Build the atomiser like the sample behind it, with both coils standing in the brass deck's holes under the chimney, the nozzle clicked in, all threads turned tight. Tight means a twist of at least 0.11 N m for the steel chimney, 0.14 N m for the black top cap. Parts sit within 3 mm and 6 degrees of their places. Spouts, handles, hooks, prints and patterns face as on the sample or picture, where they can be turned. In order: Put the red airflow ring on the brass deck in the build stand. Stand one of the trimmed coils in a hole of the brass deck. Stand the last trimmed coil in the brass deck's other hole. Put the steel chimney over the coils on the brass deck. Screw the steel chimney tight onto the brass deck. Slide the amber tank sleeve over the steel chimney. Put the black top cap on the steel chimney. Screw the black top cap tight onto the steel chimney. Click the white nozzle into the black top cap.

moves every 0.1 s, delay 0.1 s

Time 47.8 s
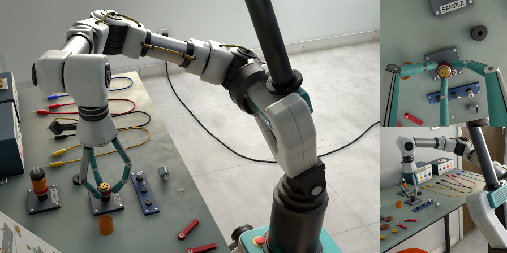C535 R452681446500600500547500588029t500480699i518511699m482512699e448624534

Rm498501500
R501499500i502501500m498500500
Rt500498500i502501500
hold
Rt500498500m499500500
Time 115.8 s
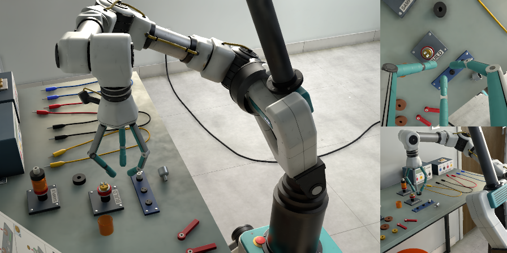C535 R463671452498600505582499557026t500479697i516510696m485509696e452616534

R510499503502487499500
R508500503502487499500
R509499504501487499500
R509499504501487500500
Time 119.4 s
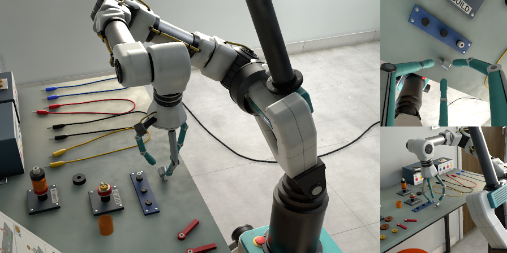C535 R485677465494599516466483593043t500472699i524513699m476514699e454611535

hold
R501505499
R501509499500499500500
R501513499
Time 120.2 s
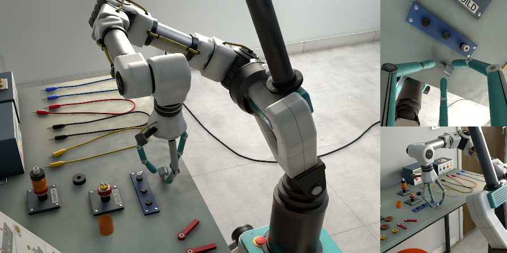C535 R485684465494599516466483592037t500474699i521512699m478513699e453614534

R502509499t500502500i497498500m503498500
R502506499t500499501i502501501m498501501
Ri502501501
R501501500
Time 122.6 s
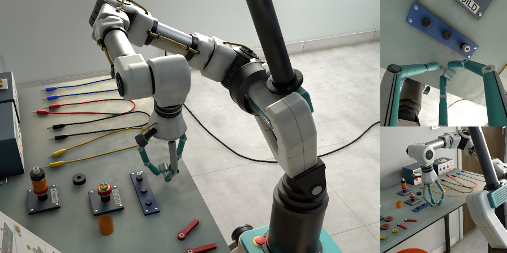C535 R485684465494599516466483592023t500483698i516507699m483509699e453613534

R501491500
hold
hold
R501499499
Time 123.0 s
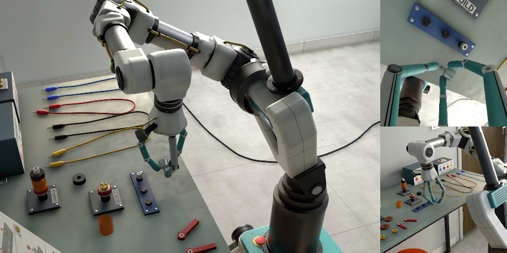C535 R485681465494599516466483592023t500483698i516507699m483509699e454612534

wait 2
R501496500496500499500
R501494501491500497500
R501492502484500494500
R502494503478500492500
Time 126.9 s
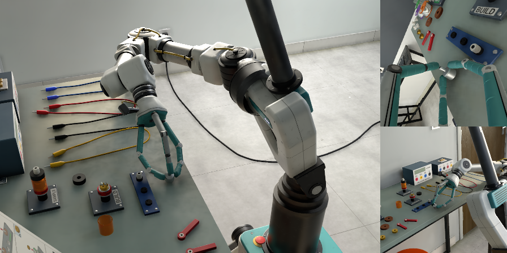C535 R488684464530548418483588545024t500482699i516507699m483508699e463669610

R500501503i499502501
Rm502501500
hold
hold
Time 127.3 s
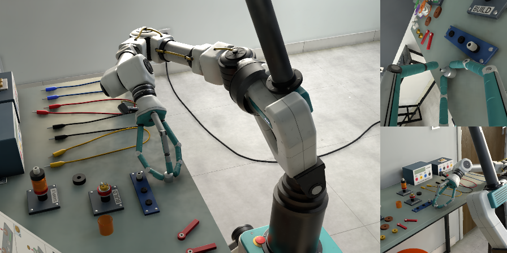C535 R487684465530548418483588545027t500481699i517510700m483510700e465669611

Ri498500499
Rt500497500i501501499m499501499
Rt500492500i506504499m494504499
Ri507505499m493504499
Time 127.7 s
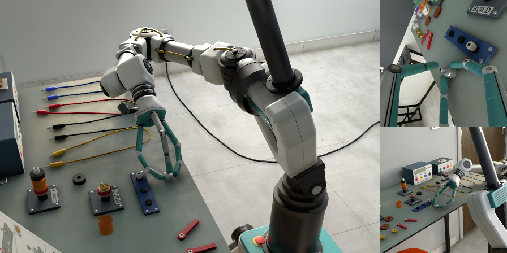C535 R487684465530548418483588545027t500480699i518511700m483510700e465669611

Ri505503500m495503500
Ri501500500m498500500
hold
hold
R501492500
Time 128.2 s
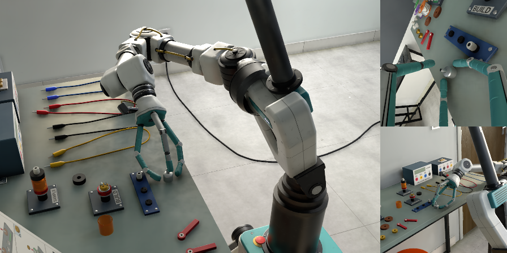C535 R487684465530548418483587545042t500473699i523514699m476514699e465669611

R501485499501499501500
R502477499504496508500
R502475497507492516500t500502500i498498500m501499500
R502478496511487525500t500504500i497498500m503498500
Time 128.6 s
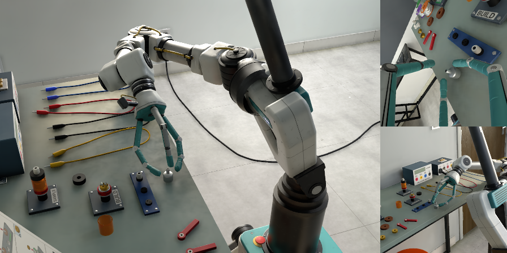C535 R487681466531550419480587546042t500473699i523514699m476513699e463667610

R503483496514483529500i497498500e471461458
R503487495516479531500t500503499i495497499m504498499e471457451
R503489495518477530500t500511497i485491495m514492496
R502490495518475529500t500501500i498499500m502500500
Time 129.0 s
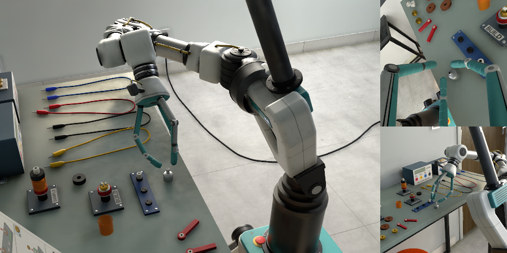C535 R487676465525572435442565550031t500478699i518510699m481511698e453655596

R503490495519474527500t500496502i505503502m497502502
R503490495519472525500t500493502
R504491494520471523500
R503492494521470520500e497461438
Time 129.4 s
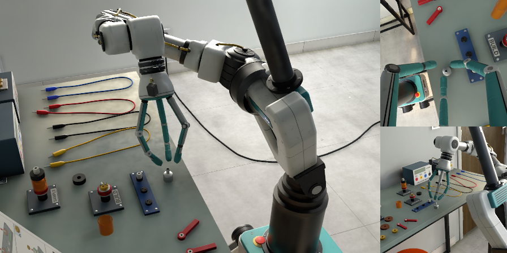C535 R487674466515590459413532537032t500477700i519511700m481511699e446640575

R504492494522469518500
R504495494523469516500
R504500494522470513500e508471445
R503508495516478509500e508478466
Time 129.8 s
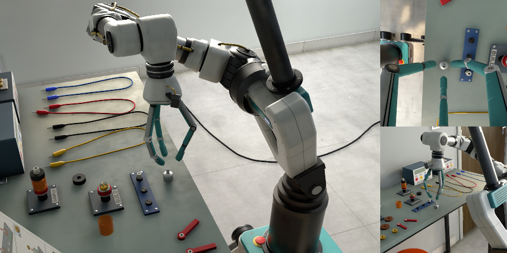C535 R487673466505599488400506506033t500477700i520511700m481511699e446627553

R502512497509487505500e505488485
R501510500e501498498
Re499502502
hold
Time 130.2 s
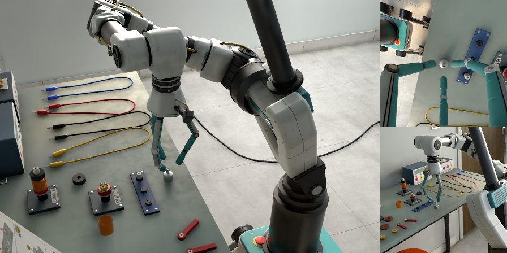C535 R487676466500600500400500491033t500477700i520511700m481511699e448620543

hold
R501504499
R501509499t500502500i499499500m501499500
R501514500t500504499i494497499m505497499
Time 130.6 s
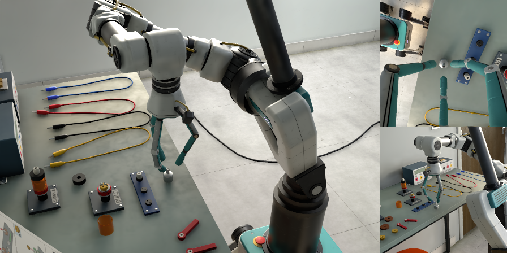C535 R487677466500600499400500491033t500477700i520511700m481511699e448621544

R501516500t500502500i499499500m501499500
R501517500
R501517499
R501515499
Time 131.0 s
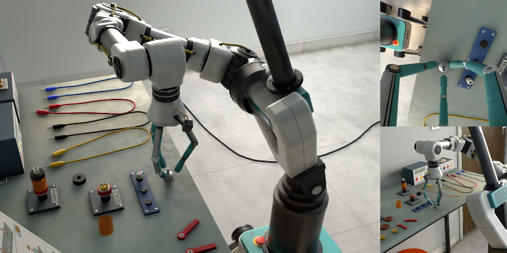C535 R487683466500600499400500491029t500479699i518510699m482510699e447623544

R501513499
hold
hold
hold
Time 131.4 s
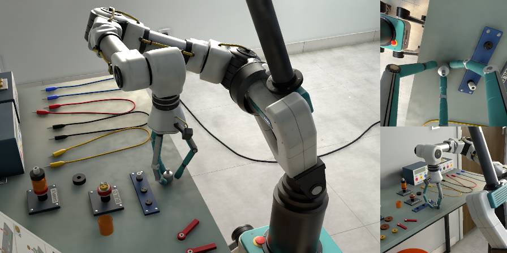C535 R487687466500600500400500491029t500479699i518510700m482510699e446626543

Rt500503500i497499500m502499500
Rt500505500i495498500m504498500
Rt500505500m504498500
Rt500505500i496497500m504498500
Rt500502499i498498499m502499499
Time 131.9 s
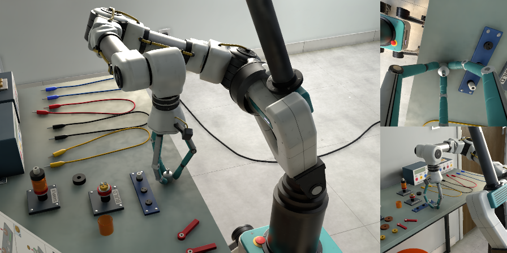C535 R487687466500600499400500491022t500483700i515509700m485509700e446626543

Rt500505498i492495497m507496497
hold
hold
R502494500i493497498
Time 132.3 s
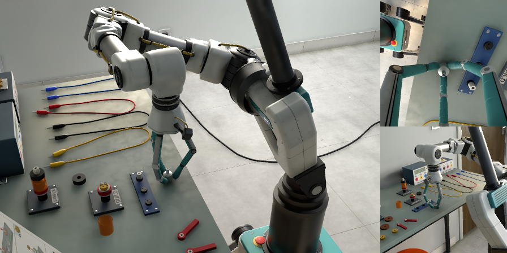C535 R487687466500600499400500491020t500484699i514508699m486508699e446626543

R501488499500499500500
R495480496500493500500
R487475492500486500500e502495499
R477476486501476500500e500500496
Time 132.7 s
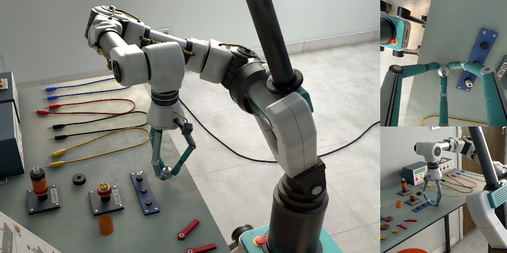C535 R486683465500600499401500487020t500484699i514508699m485508699e447625543

R469479482501469501500e502495496
R464482479500464501500e503494493
R463483479500463501500e503493495
R462483479500462500500e504491493
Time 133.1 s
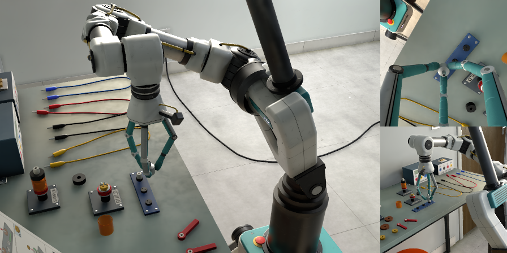C535 R475676459500600500412500453020t500484699i514508699m485508699e448623541

R462483479500462501500e504493490
R463482479500462501500e503496486
R464482479500462501500
R466489481500465501500
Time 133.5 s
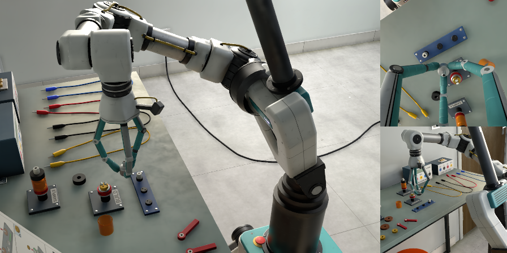C535 R462670452500600500441500419020t500484699i514508699m485508699e449620538

R470496483500470501500
R482503489500480501500
R492508494500489501500
R498508497
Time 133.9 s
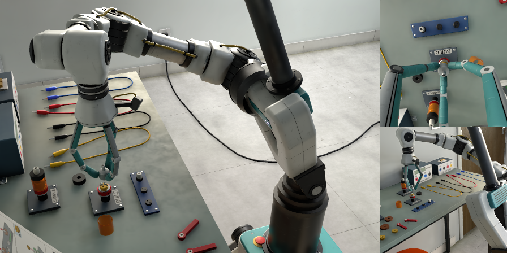C535 R453669447500600500469500405020t500484699i514508699m485508699e449622532

R500505499
hold
hold
hold
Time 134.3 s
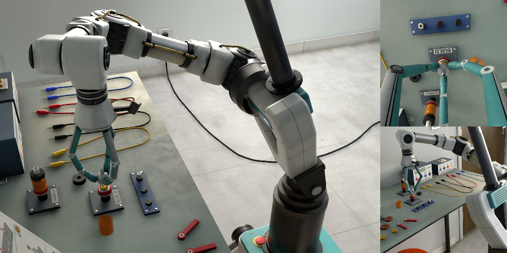C535 R452671447500600500471500404020t500484699i514508699m485508699e449623532

R501500499500506500500t500506498i491495496m508495497
R502501500500511500500t500507498i490494496m509494497
R502503500500513500500i489494496m510494497
R502505500500511500500i490495497
R501506499500507500500
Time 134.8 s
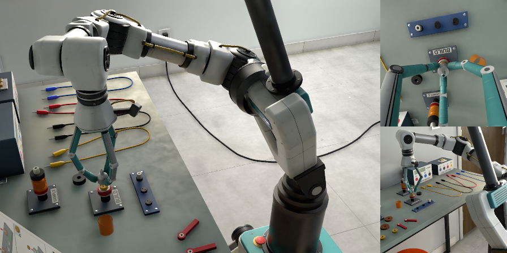C535 R452672447500600500463500407019t500484699i513508699m485508699e448623532

R501507499500504500500
R501507499
R501507500
hold
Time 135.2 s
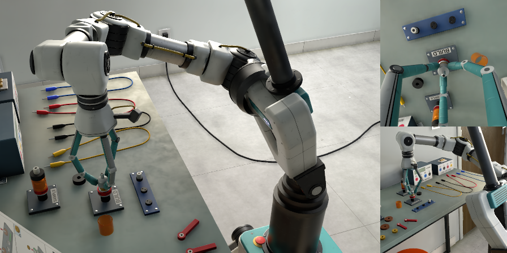C535 R452674446500600500457500410019t500484699i513508699m485508699e448625532

hold
hold
R501501499500522500500t500509497i487492495m513494495
R501500499500544500500i486492495m514494495e502495503
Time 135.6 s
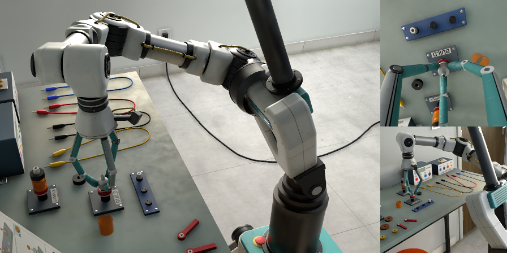C535 R452676447500600500456500410019t500485699i514508699m486508699e448625533

R501500499500561500500
R501500500500566500500m513493496
R501500500500568500500t500509497m512492495e504489504
R501500500500568500500
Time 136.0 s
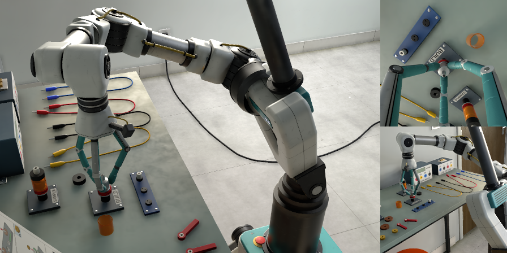C535 R452676447500600500409500458019t500485699i514507699m487509699e449623533

R501500500500568500500
R501500499500568500500i484494495
R501500500500568500500e505489504
R501500500500568500500
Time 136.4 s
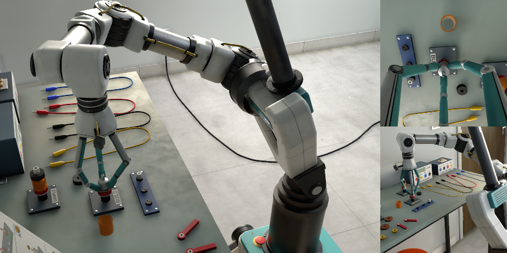C535 R452676446500600500407500536019t500485699i514507699m486508699e450618534

R501500500500568501500
R502500500500568500500
R502500500500568500500e507487502
R502500500500568500500
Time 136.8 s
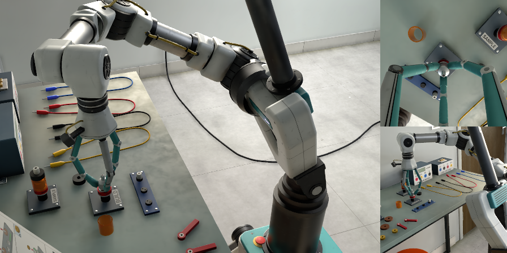C535 R452676446500600500461500592019t500484699i514507699m486508698e452614535

R502500500500567500500
R502500500500567500500e509485501
R501500500500568500500
R502500500500568500500
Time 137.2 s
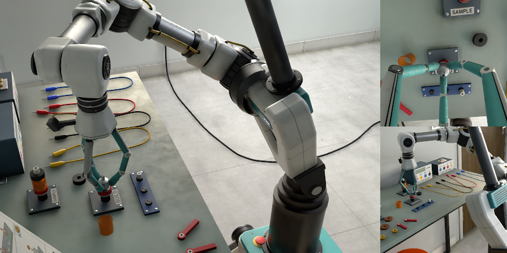C535 R452676447500600500538500593019t500484699i513507699m486507698e455608536

R502500500500568500500
R502500500500568500500e511485499
R502499500500568500500
R501499499500568500500i485495495m513494496
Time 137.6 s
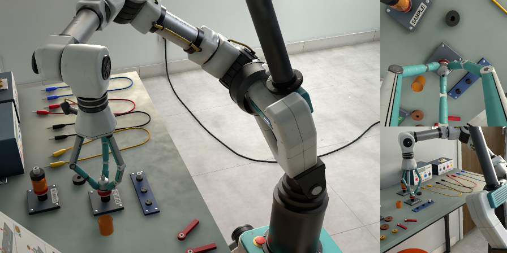C535 R452676447500600500589500546019t500484699i513507699m486507699e459603536

R501500499500567500500e505494498
R501500499500567500500e502498498
R502500499500568500500e500500499
R502499499500568500500e497504499
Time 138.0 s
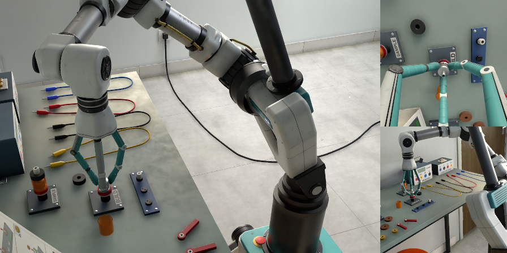C535 R452676447500600500592500460019t500485699i513508699m485508699e463599536

R501499499500568500500
R501500499500564500500
R501499499500546500500
hold
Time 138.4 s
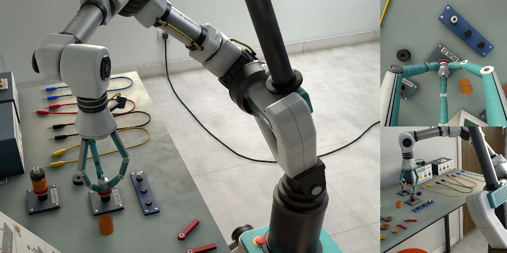C535 R452676447500600500538500407019t500485698i513508699m485508699e464598535

hold
Ri486493494m514493495
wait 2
Rt500505499i493496498m507497498
Rt500501500i500500501m500500501
Rt500499500i501501500m499500500
Rt500499500i501501500m499501500
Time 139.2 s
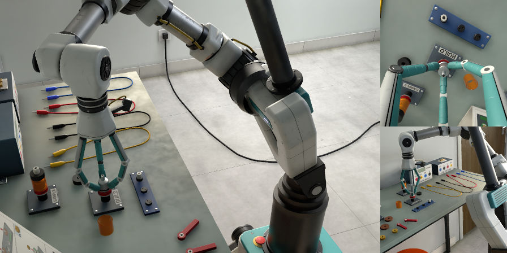C535 R452676446500600500525500403022t500483699i515509699m484508699e465596535

Rt500498499i501501499m498501499
Rt500498500i501501500
hold
Ri502501500
R501500500500496501500t500499500i502501500m499501500
R502500500500488501500t500499500i502501500
R502500500500473500500t500498501m500501501
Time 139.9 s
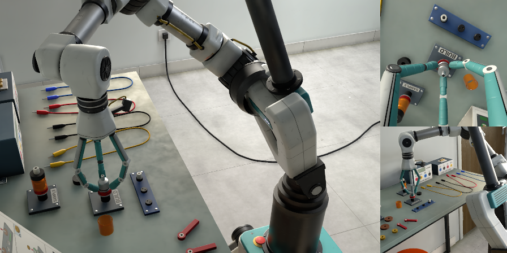C535 R452676446500600500526500404027t500481699i517510699m482510699e465596535

R501499500500455500500
R501500500500440500500
R501499499500432500500
R501499499501430500500
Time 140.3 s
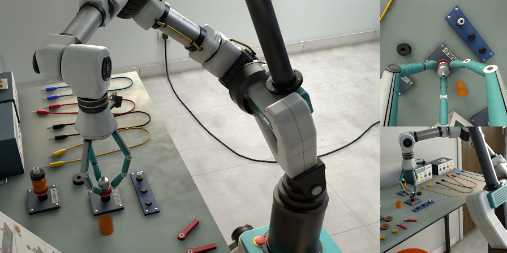C535 R452676447500600499565500424029t500479700i518511699m482511700e461600536

R501499499501429501500
R501499499500429501500
R501499500500429501500e488519499
R501499500500429500500
